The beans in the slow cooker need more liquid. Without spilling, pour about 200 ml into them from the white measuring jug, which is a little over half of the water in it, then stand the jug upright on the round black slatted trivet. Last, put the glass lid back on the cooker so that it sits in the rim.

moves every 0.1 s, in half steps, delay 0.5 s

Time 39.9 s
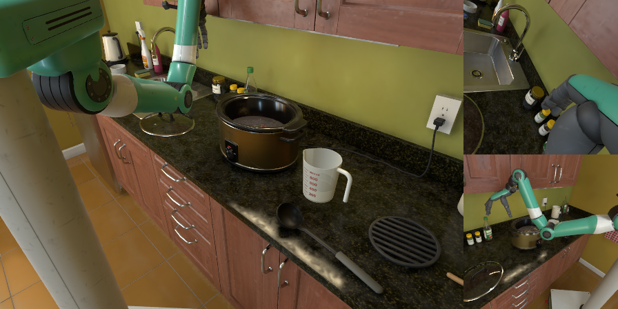C533 R462585573500600500508500600119t521486652i530630654m506630655

hold
R501504498502502501500
R503510495505504503500
R503524490510510507500
R506538485514516512500
R511544479516520513500
R518542475517522514500
R520536475517520514500
R522528476515518510500
R525524475513520509500
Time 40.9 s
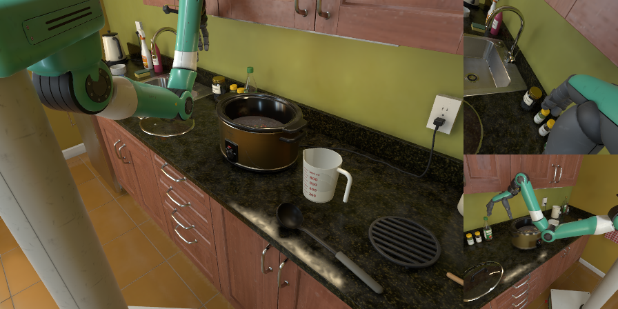C533 R463590571495600507515493599119t521486652i530630654m506630655

R532524470515522510500
R534522466515522510500
R530516469514520508500
R533514468514520508500
R542514464516522509500
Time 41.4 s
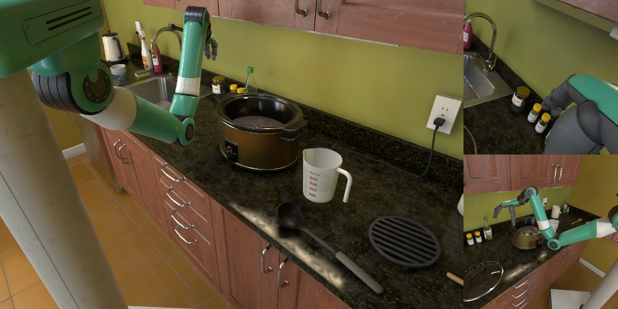C533 R468599565487596525536481591119t521486652i530630654m506630655

R544512460516524509500
R540508463514522508500
R539506462514522508500
R543506457515522506500
R545506454515524506500
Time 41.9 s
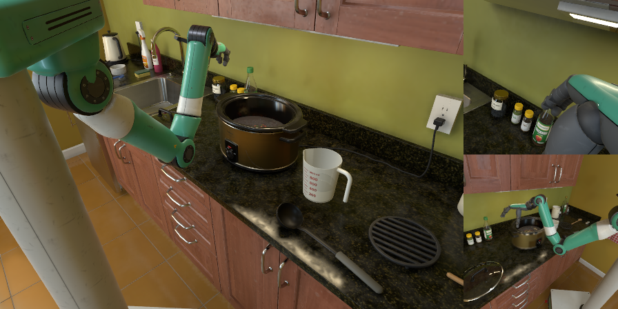C533 R478603556486590542555472578119t521486652i530630654m506630655

R549504451515524506500
R546502452513524505500
R543502453513522505500
R544502448514522503500
R549500442516526504500
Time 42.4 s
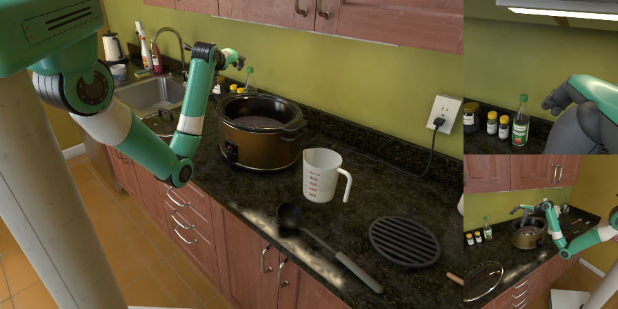C533 R490605545491581557573466560119t521486652i530630654m506630655

R546498443516526504500
R542500448512522502500
R540500447513522500500
R544498435515526501500
R542498434515524501500
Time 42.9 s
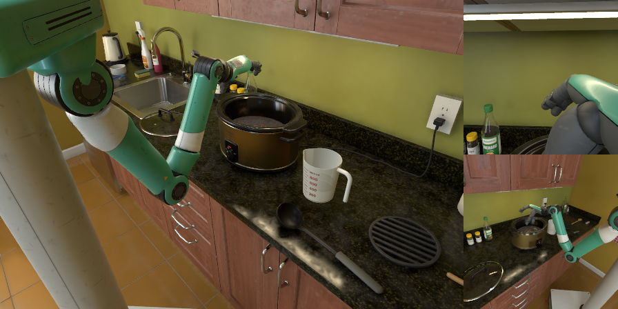C533 R504605531501572570586463536119t521486652i530630654m506630655

R537498443512522502500
R535500444511522501500
R537500436513524500500
R536500433513524500500
R531502437512522499500
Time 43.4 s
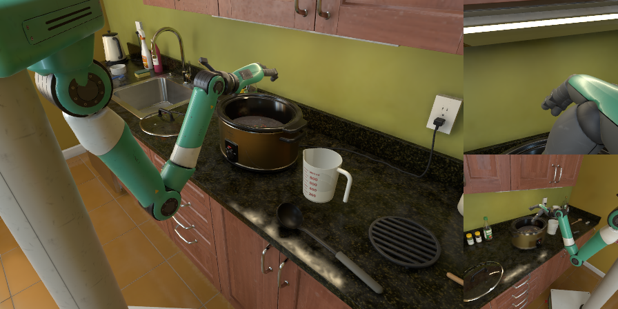C533 R516604515517561577592461511119t521486652i530630654m506630655

R530502439512522499500
R530502436512522499500
R528504435512524499500
R526506435512524499500
R523508435511522501500
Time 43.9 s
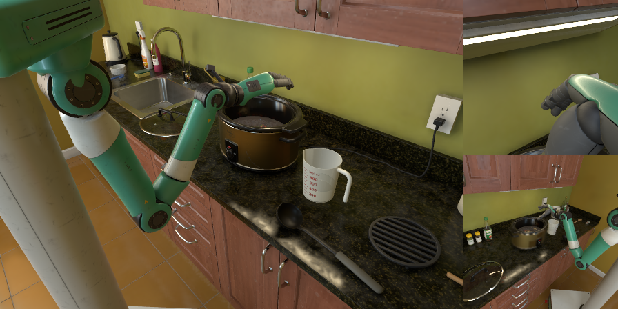C533 R527603497533552579592462487119t521486652i530630654m506630655

R522508434511522501500
R520510438512522499500
R517514439510522498500
R517518439509522500500
R515522438510522503500
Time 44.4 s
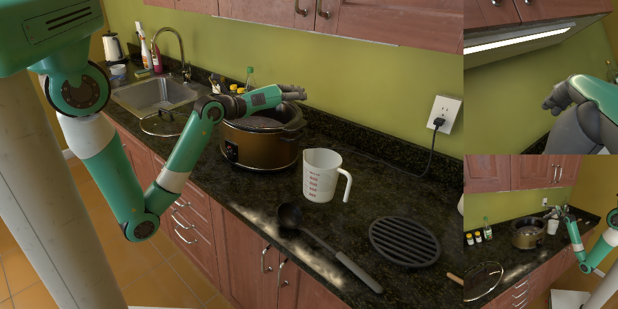C533 R535604479549543576587466464119t521486652i530630654m506630655

R513526441510520503500
R510528447510520503500
R509534450510520503500
R508542452512520504500
R506550455511520506500
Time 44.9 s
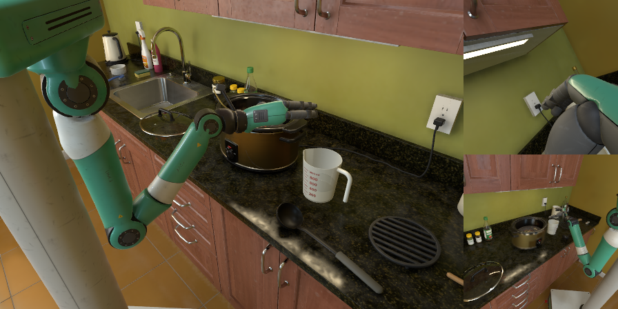C533 R540608461563536569578471444119t521486652i530630654m506630655

R504552463508518506500
R500554470507516508500
R497556476509514509500
R494562481509514509500
R491572486508514511500
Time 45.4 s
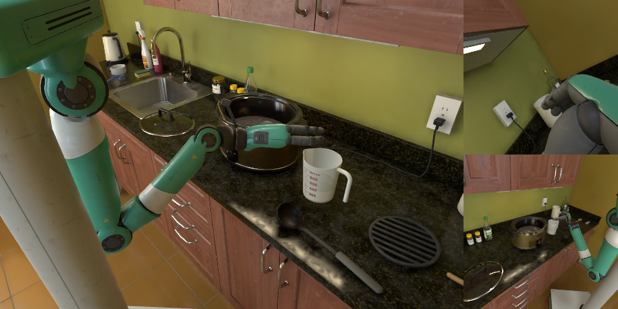C533 R543619447574532560567480428119t521486652i530630654m506630655

R489576492508514511500
R487576495508512511500
R488562498506510510500
R492540498502506508500
R496522500502502505500
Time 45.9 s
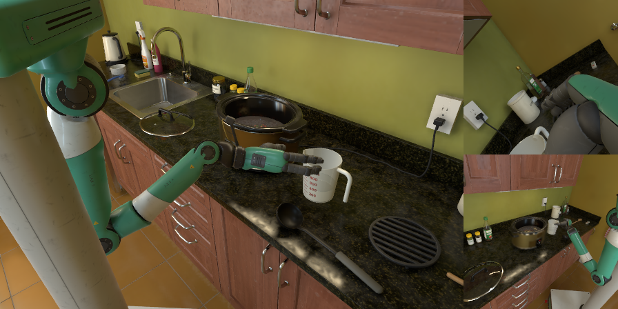C533 R542636440579534552557492419119t521486652i530630654m506630655

hold
hold
R502500501
R509502505
R519506510
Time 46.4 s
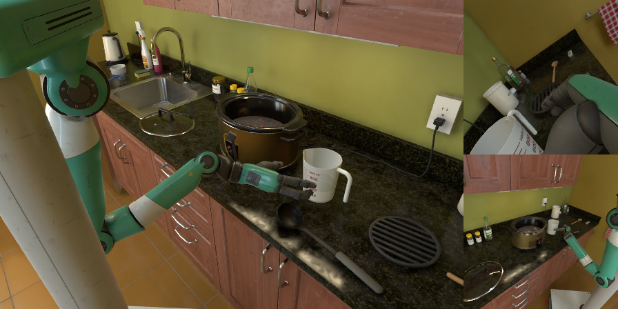C533 R539650439580537548551500414119t521486652i530630654m506630655

R535514519
R548522526500498500500
R553522528
R553522528500498500500
R547520527
R541518524
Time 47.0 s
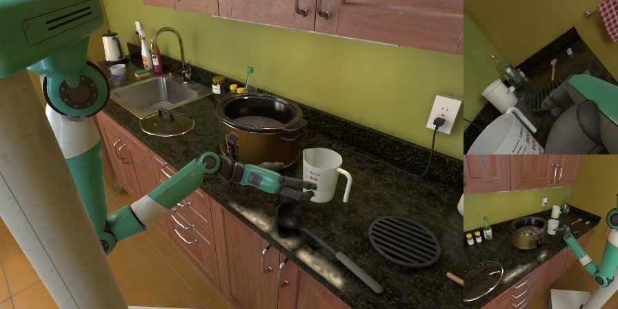C533 R542651441580537548551500414119t521486652i530630654m506630655

R533516522
R531514519
R524512515
R517510511
R510502507
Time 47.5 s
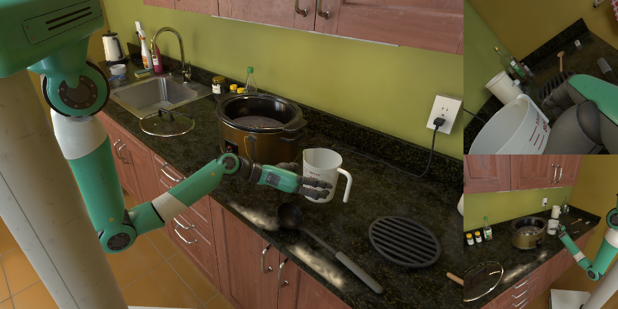C533 R556657448579537549552500415119t521486652i530630654m506630655

hold
R500500500
hold
Rt500502501m500497500
Rt500505501m500495500
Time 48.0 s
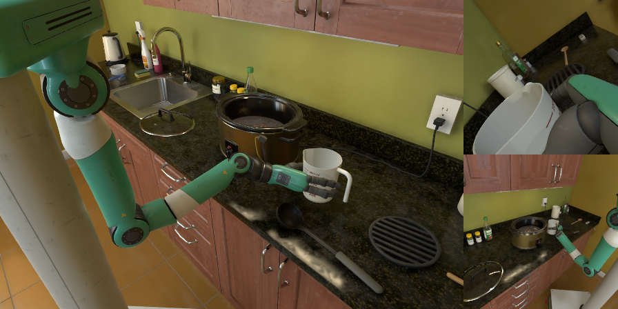C533 R563661453579537549552500415119t521486652i530630653m506630655

Rt500504501m500495500
Rt500507501m500495500
Rt500502500m500495500
Rm500495500
Rm500495500
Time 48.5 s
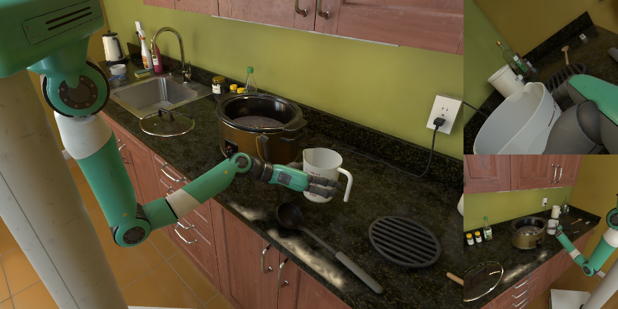C533 R563661453579537549552500415119t521487652i530630653m506629654

Rm500495500
Rm500495500
Rt500510502i500495502m500498500
Rt500526503i500485504m500494500
Rt501541502i499476505m500488500
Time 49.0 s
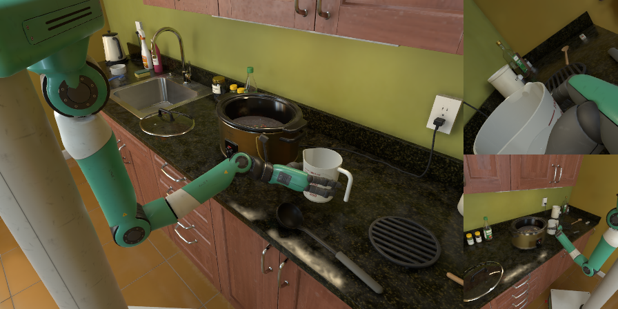C533 R563661453579537549552500415113t522492653i530630653m506620654

Rt501543501i499475505m500485500
Rt502543499i499475504m500484499
hold
hold
Ri500478504
R500498500
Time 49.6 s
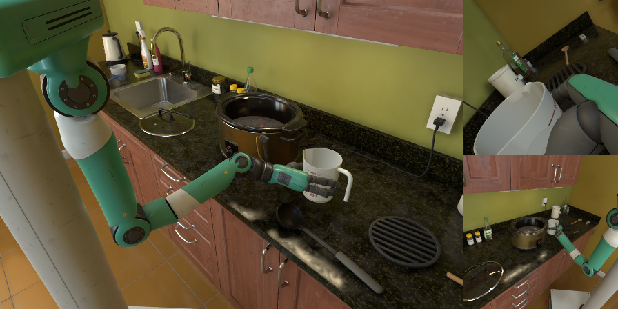C533 R563661453579537549552500415106t521496654i530626655m506619654

R500490500498498499500
R497478501
R494456499498500499500
R492434498497500496500
R490412497496500495500
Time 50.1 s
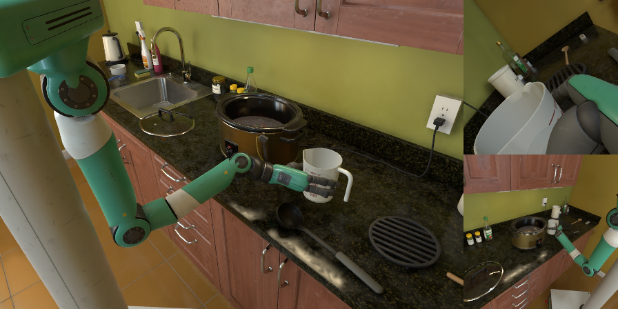C533 R563661453579537549552500415105t521496653i529625655m506618654

R488398496494500494500
R486392497494500494500
R486392497492500494500
R484394505490500493500
R481394515490498490500
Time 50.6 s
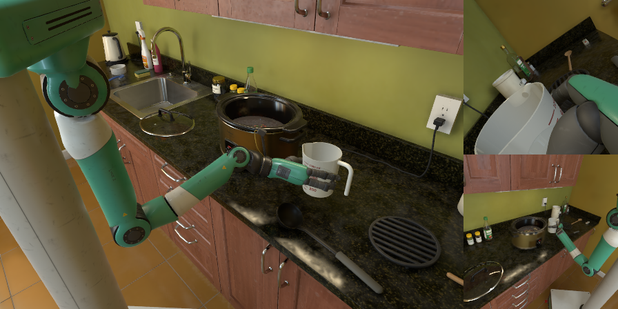C533 R562650452579537548553497415105t520496653i529625655m505619654

R476402528487498486500t505542500
R473412538483500484500
R472432548482500483500
R474450552482500483500
R476464553483498484500
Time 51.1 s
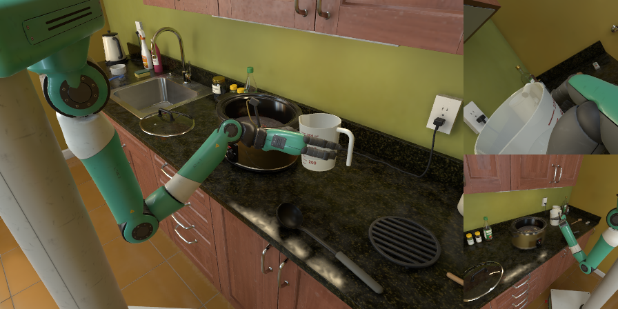C533 R558621452581536546553488416105t520496653i529625655m505619654

R477472551483498484500
R474478552483498484500
R472480553482498483500
R473486551480498482500
R472492548480498482500
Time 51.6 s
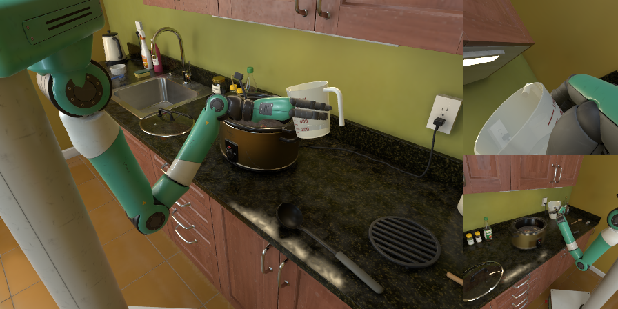C533 R551602464586532540549467420105t521496653i529625655m505618654

R472500544482498483500
R473508538482498483500
R473512533482498483500
R475514530483500484500
R481510522488500489500t502544499i500474504
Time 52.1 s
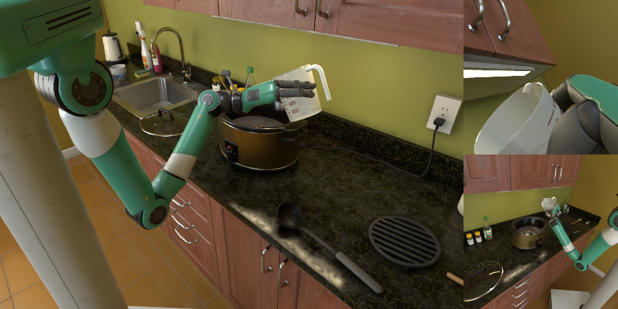C533 R544597478590525535543446428105t521496653i529625655m505618654

R488506514492498494500
R494502506496498495500
hold
hold
hold
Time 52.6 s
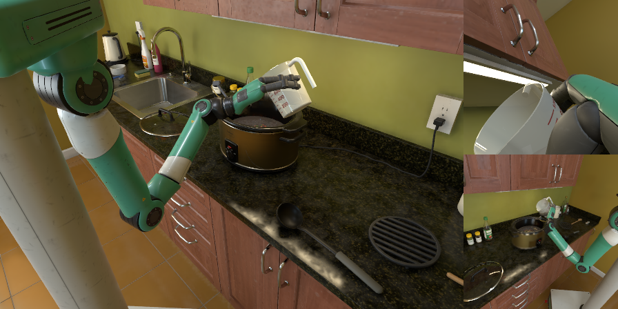C533 R536599488593517532534429438105t521496653i529625655m505618654

hold
hold
hold
hold
hold
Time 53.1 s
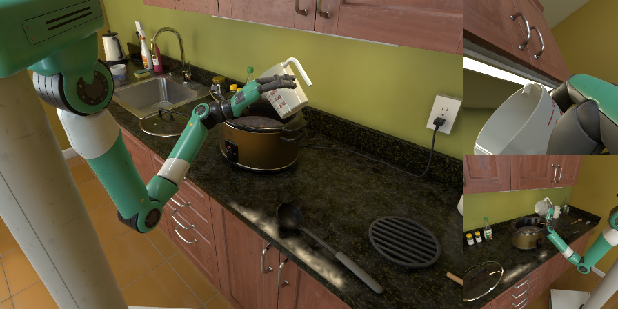C533 R535600489593515532532426441105t520495653i529623655m505618654

R500498500498500499500
R498496499494502494500
R499496497490502490500
R500498500490500490500
R499500502492500494500
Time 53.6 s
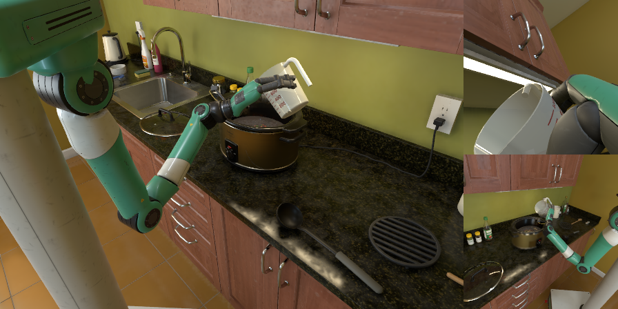C533 R535600489593515532533426441105t520495653i529623655m505618654

R497498501494500494500
R497498501492500494500
R499498502492500494500
R499498502494500494500
R499498502494498494500
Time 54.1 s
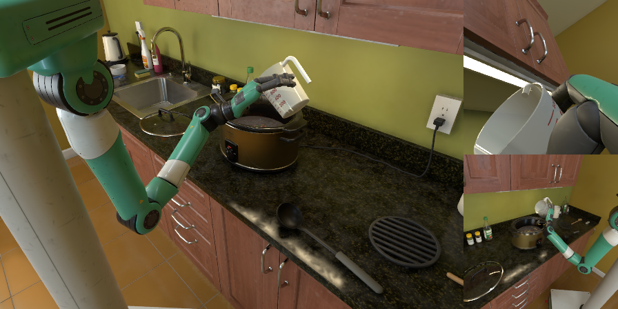C533 R535600489595512530527421446105t520495653i529623655m505618654

R497498501492500494500
R497498501492500494500
R499498502492500494500
R499498502494500494500
R499498502494500494500
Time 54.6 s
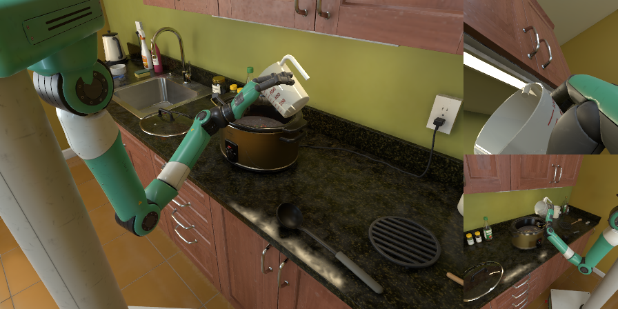C533 R535599489595509530523416451105t520495653i529623656m505618654

R497498501493500492500
R497498501493500492500
R499498502494500494500
R499498502494500494500
R496498503492500494500
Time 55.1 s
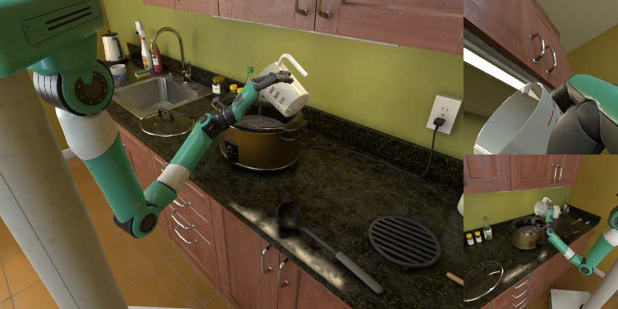C533 R534599490595506529519412457105t520495653i529623656m505618654

R496500503492500494500
hold
hold
hold
hold
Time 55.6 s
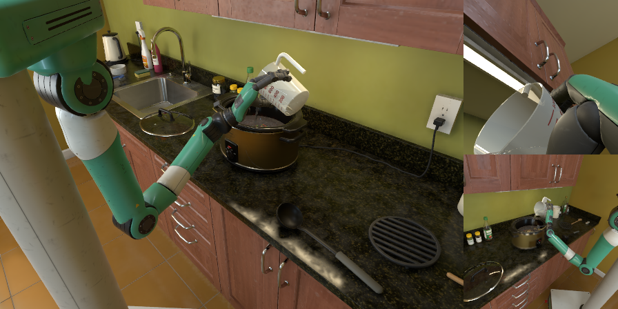C533 R534599490596502529513408462105t520495653i530623656m505618654

hold
hold
hold
hold
hold
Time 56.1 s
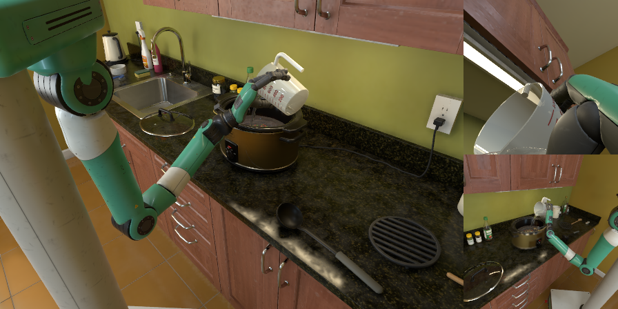C533 R534599490596500529511407465105t520495653i530623656m505618654

hold
hold
hold
hold
hold
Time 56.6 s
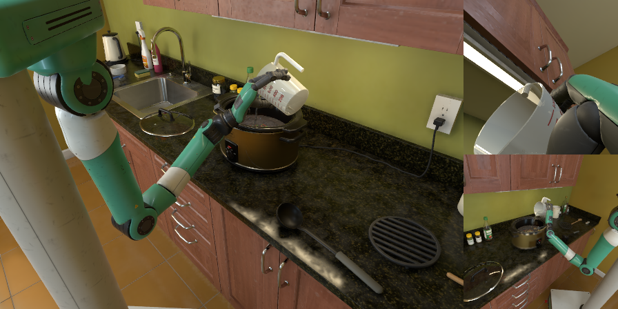C533 R534599490596500529511407465105t520495653i530623656m505618654

hold
hold
hold
hold
hold
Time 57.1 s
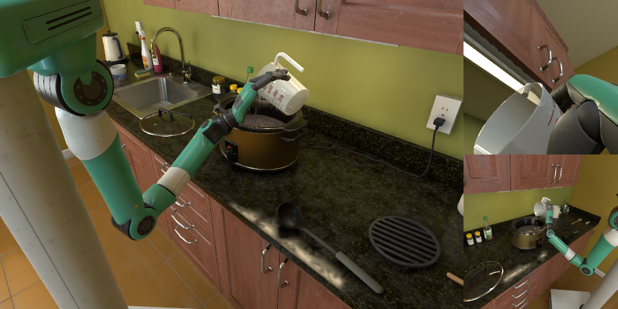C533 R534599490596500529511407465105t520495653i530623656m505618654

hold
R501498498506500506500
R505498496514500512500
R506498494518500517500
R503498495518500517500
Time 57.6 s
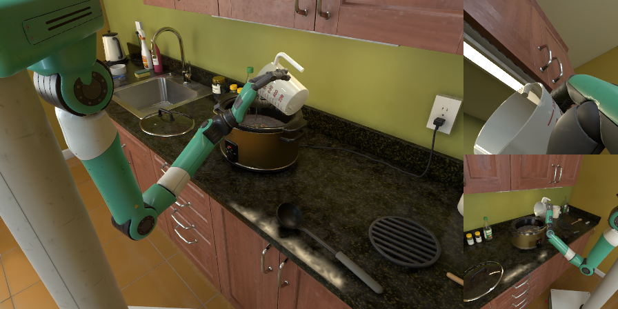C533 R534599490596500529511407465105t520495653i530623656m505618654

R503496495517500514500
R505498496517500514500
R502498496517500516500
R501498498517500516500
R501500498518500517500
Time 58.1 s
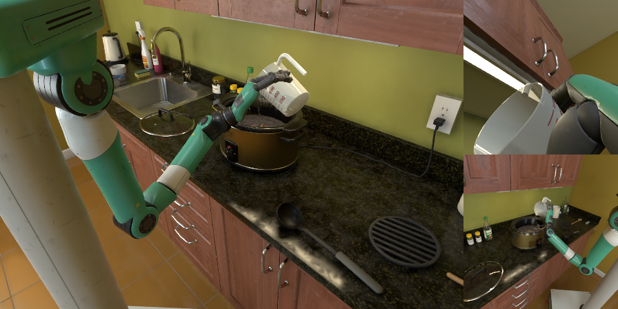C533 R535599489595506530520413455105t520495653i530623656m505618654

R501500498517500514500
R500498500510502507500
hold
hold
R498498499
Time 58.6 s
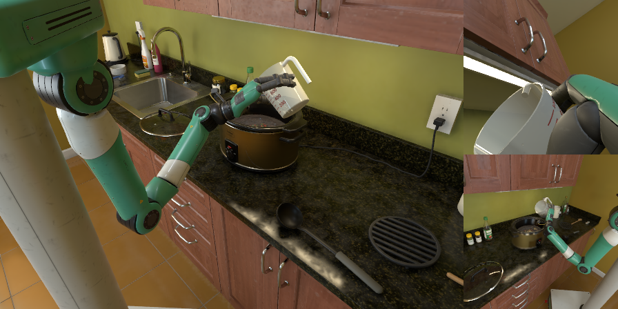C533 R535600489594515532532426441105t520495653i530623655m505618654

hold
hold
hold
hold
hold
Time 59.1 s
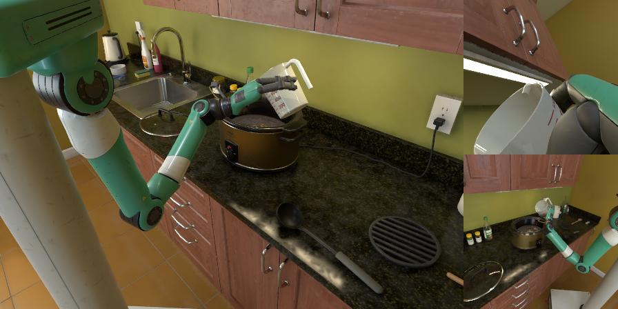C533 R535600489593518532535431436105t520495653i530623655m505618654

R501498498
R506496494504500502500
R509492487507500504500
R519486478511500508500
R526482469518500512500
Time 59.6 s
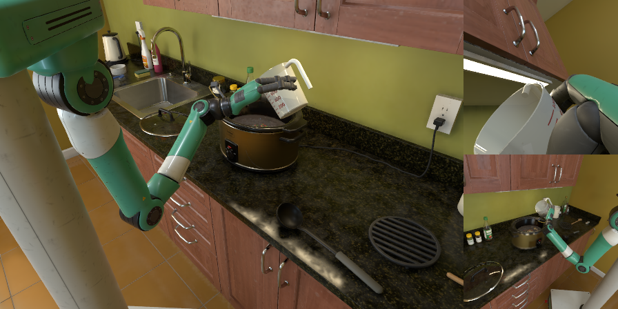C533 R535600489593518532535431436105t520495653i530623655m505618654

R532480461522500514500
R535482455523502517500
R536488454525504518500
R534492453525506516500
R534498454523508517500
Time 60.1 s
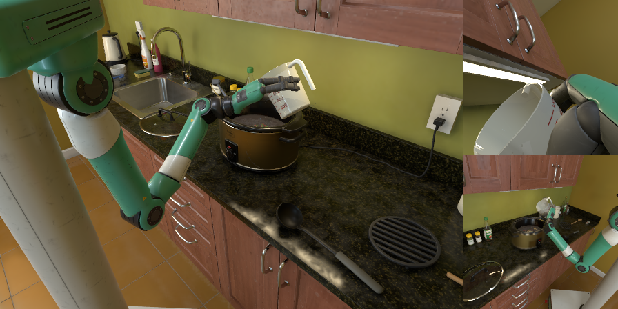C533 R539598485592520534539438432105t520495653i530623655m505618654

R532500458521510516500
R530504461517508514500
R531508460516508513500
R540516447517510514500
R549526433518510512500
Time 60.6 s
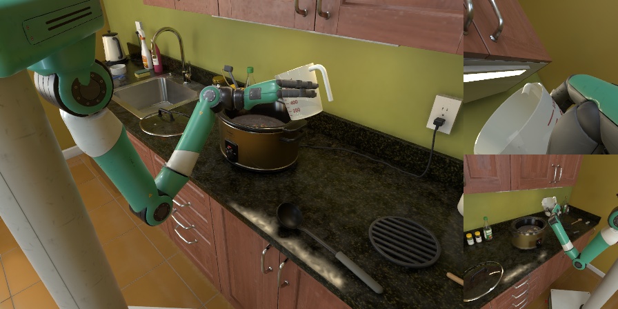C533 R548596473589526537544462419105t520495653i530623655m505618654

R555534427515510510500
R558540426511508508500
R559544425508508506500
R556546426504506505500
R556548426502506501500
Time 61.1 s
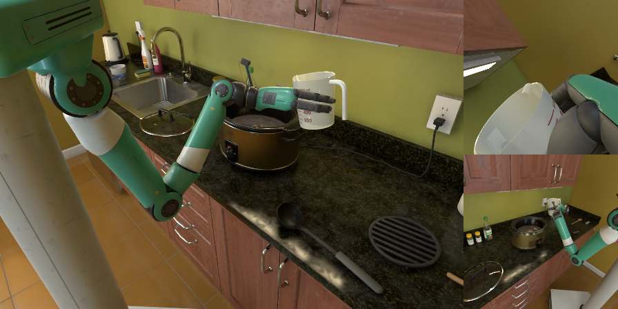C533 R559599460588532535542484410105t520495653i530623655m505618654

R556550426502506501500
R557550428502506501500
R557548428502506501500
R557548428502506501500
R555550427
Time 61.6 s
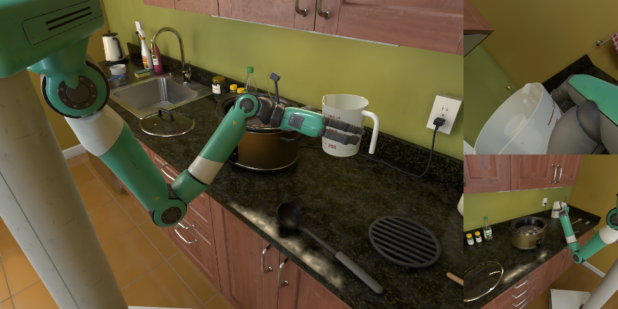C533 R575611439588535533537495407105t520495653i530623655m505618654

R555550427502506501500
R557550428502506501500
R555550432502506501500
R551550434
R539554448500504500500
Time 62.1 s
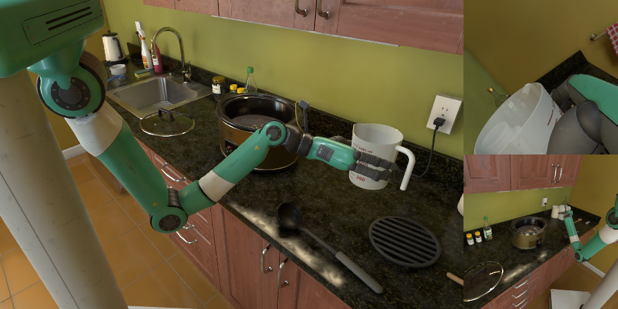C533 R591625419589535530533498405105t519496653i530623655m505618654

R528556465
R514554483500502500500
R504548493t505544499
R499540502
R499532502
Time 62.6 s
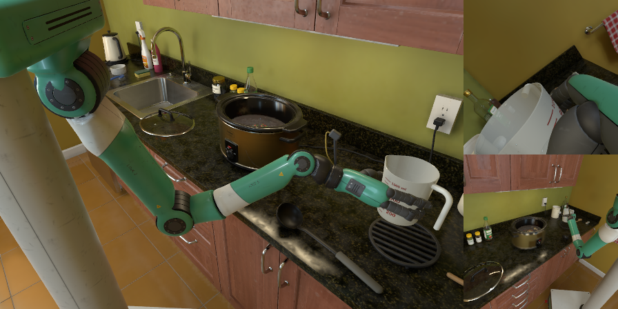C533 R606640399589536527529500404105t519496653i530623655m505618654

R499522502
R500516500
R500506500
hold
hold
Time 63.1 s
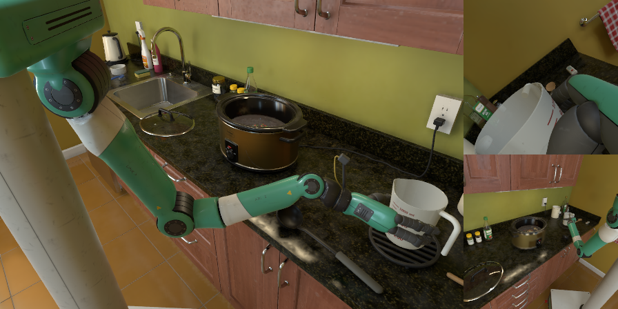C533 R608653396590535526528500404104t520496653i530623655m505618654

hold
hold
hold
hold
hold
